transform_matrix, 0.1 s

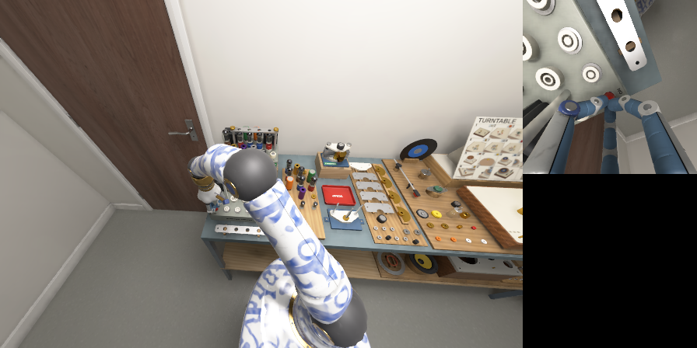R 414 383 946, 1 0 -100, -49 87 0, 2, tips 0 -11 146, 5 2 140, -9 6 146. Base. Head 3 48. Camera 16 153 1613, 67 4 -74, 5 -100 0
matrix: -0.870 -0.492 0.012 0.414 -0.492 0.870 0.003 0.383 -0.012 -0.003 -1.000 0.946; gripper: 0.002; thumb: 0.000 -0.011 0.146; index: 0.005 0.002 0.140; middle: -0.009 0.006 0.146
base: 0.000 0.000 0.000
head: 0.055 0.837

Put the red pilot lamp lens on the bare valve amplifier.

matrix: -0.871 -0.492 0.007 0.416 -0.492 0.871 -0.002 0.381 -0.006 -0.005 -1.000 0.952; gripper: 0.000; thumb: 0.000 -0.008 0.145; index: 0.006 0.004 0.144; middle: -0.004 0.003 0.144
